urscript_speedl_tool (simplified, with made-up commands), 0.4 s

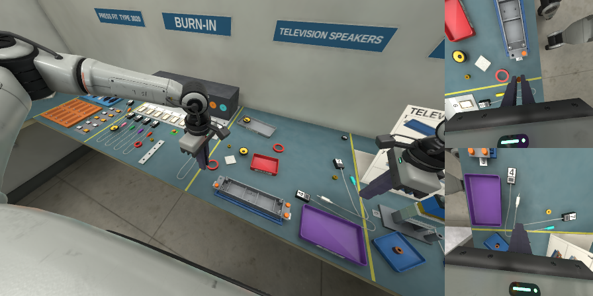R 436 426 200, 0 100 0, 52 -1 85, 0. L -66 435 318, -1 100 0, -47 0 -88, 11. Base. Camera 528, 0 74 67, 100 0 0

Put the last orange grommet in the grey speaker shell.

right: speedl(in_tool([0.000, 0.000, 0.000, 0.00, 0.00, 0.00]), a=5)
right: rq_move(255)
left: speedl(in_tool([0.141, -0.025, -0.001, 0.00, 0.00, 0.00]), a=5)
left: rq_move(240)
set_base([0.000, 0.000, 0.000])
